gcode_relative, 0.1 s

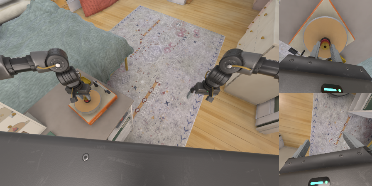R 482 -299 135, 1 -1 -100, 0 100 -1, 110. L 429 372 119, 0 0 -100, -2 100 0, 34. Base. Camera 117 36 755, 51 2 -86, 8 -100 2

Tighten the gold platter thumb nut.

T2 G91 G1 X0.0 Y0.0 Z0.0 A0.0 B0.0 C0.0 S0.1
